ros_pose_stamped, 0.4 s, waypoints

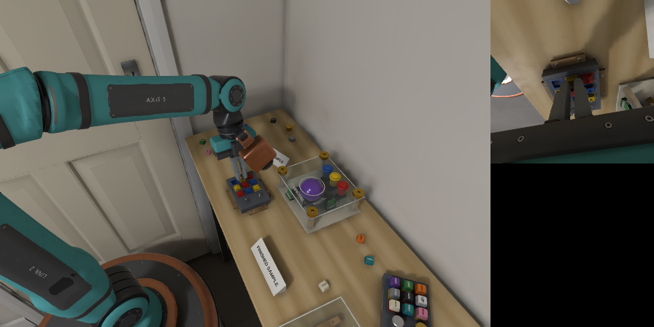R 487 6 39, -6 -27 -96, 98 -21 0, 7. Camera 212 -483 632, 36 61 -70, 82 -57 -7
pose: {position: {x: 0.4874, y: 0.0056, z: 0.0386}, orientation: {x: 0.769, y: 0.623, z: -0.108, w: 0.089}}
gripper: {position: 0.0074}

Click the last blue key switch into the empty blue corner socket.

pose: {position: {x: 0.4937, y: 0.0120, z: 0.0604}, orientation: {x: 0.767, y: 0.627, z: -0.105, w: 0.084}}
gripper: {position: 0.0087}
